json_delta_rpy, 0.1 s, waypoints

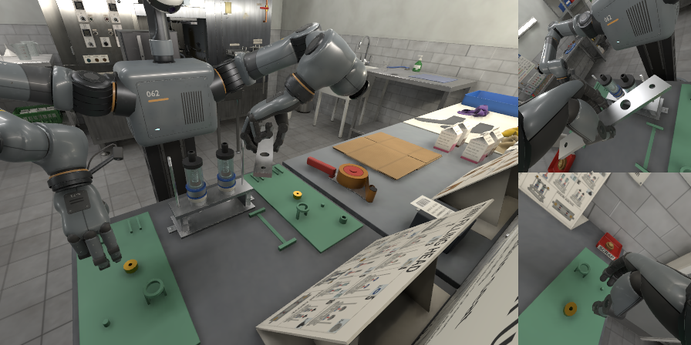R 468 -275 129, 1 0 -100, 100 0 1, 42, tips 17 18 124, 26 76 125, 6 76 125, -13 40 67. L 493 88 281, 0 0 -100, 62 79 0, 30, tips 17 -23 124, 26 -70 125, 6 -70 124, -13 -42 57. Base. Camera 891 -209 527, -68 49 -55, 56 83 4

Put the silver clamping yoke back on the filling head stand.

{"right": {"position": {"x": -1.1, "y": -0.7, "z": 0.5}, "rotation": {"roll": 0.2, "pitch": 0.1, "yaw": -0.1}, "thumb": {"thumb_x": 0.1, "thumb_y": -0.1, "thumb_z": 0.0}, "index": {"index_x": 0.3, "index_y": -0.8, "index_z": 0.0}, "middle": {"middle_x": 0.0, "middle_y": -0.4, "middle_z": 0.2}, "ring": {"ring_x": 0.0, "ring_y": 0.0, "ring_z": 0.2}}, "left": {"position": {"x": -62.9, "y": -36.8, "z": 7.3}, "rotation": {"roll": -0.3, "pitch": 0.3, "yaw": -21.5}, "grip": 0.17, "thumb": {"thumb_x": 2.2, "thumb_y": -21.9, "thumb_z": -5.9}, "index": {"index_x": -0.9, "index_y": 13.1, "index_z": -3.2}, "middle": {"middle_x": 0.0, "middle_y": 10.4, "middle_z": -3.7}, "ring": {"ring_x": 0.2, "ring_y": 0.9, "ring_z": 0.7}}, "base": {"forward": -0.1, "left": 0.0, "turn_left": 0.0}}
